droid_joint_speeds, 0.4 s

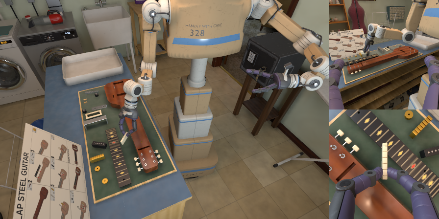R joints 7 6 10 101 43 -81 69, 411 -462 128, 38 -25 -89, -53 -85 1, 1, tips 0 -8 145, 0 9 146. L joints 60 40 -58 70 -73 59 108, 381 129 372, -25 -97 -7, -97 25 0, 126, tips 0 75 146, 0 -74 147. Torso joints 709. Base. Camera 1009 -345 888, -69 9 -71, 13 99 -1

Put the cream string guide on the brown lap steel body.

[0.39, 0.58, -1.36, -0.39, 0.90, -0.38, 1.03, 1.00, 0.000, 0.000, 0.000, 0.000, 0.000, 0.000, 0.00, 0.00, 0.00, 0.00, 0.00, 0.00, 0.00, 0.00, 0.000, 0.000, 0.000, 0.000, 0.000, 0.000, 0.000, 0.000, 0.000, 0.000]
